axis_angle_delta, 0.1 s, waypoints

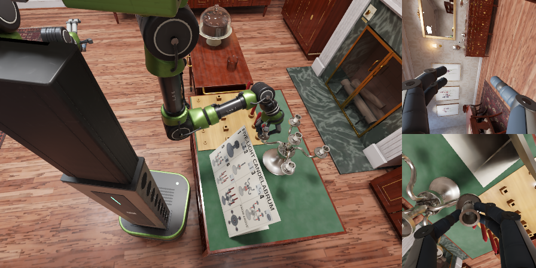R 207 -597 1018, -1 -3 -100, 29 96 -3, 19, tips 0 -19 144, 12 17 146, -12 17 146. L 501 326 1232, 95 24 -18, -17 -4 -98, 80, tips 0 49 146, 12 -48 147, -12 -48 147. Base. Camera -347 -345 1817, 53 5 -85, 12 -99 2

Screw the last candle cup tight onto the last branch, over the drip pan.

right position: 0.1 -0.1 0.1; rotation: -0.03 -0.04 -1.00 20.8; gripper: 0.5; thumb: 0.0 2.1 -0.9; index: 0.0 -1.7 -0.7; middle: 0.0 -1.7 -0.7
left position: 0.0 0.0 0.0; rotation: 0.36 0.91 0.22 0.7; gripper: 8.0; thumb: 0.0 0.0 0.0; index: 0.0 0.0 0.0; middle: 0.0 0.0 0.0
base: 0.0 0.0 0.0
